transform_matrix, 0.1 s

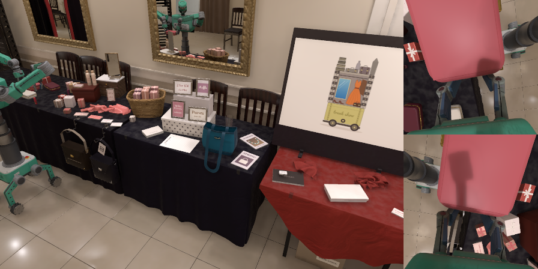R 401 -105 267, 0 28 -96, 100 0 0, 45. L 402 101 267, 0 -27 -96, -100 0 0, 44. Base. Camera -1197 -2696 1345, 76 40 -52, 46 -89 -1
right matrix: 0.002 1.000 0.003 0.401 0.961 -0.003 0.275 -0.105 0.275 0.002 -0.961 0.267; gripper: 0.045
left matrix: -0.001 -1.000 0.003 0.402 -0.964 0.001 -0.267 0.101 0.267 -0.003 -0.964 0.267; gripper: 0.044
base: 0.000 0.000 0.000

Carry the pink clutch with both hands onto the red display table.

right matrix: -0.005 1.000 0.003 0.401 0.960 0.004 0.280 -0.101 0.280 0.004 -0.960 0.268; gripper: 0.044
left matrix: 0.001 -1.000 0.005 0.403 -0.961 -0.002 -0.277 0.099 0.277 -0.005 -0.961 0.269
base: -0.001 -0.005 0.000
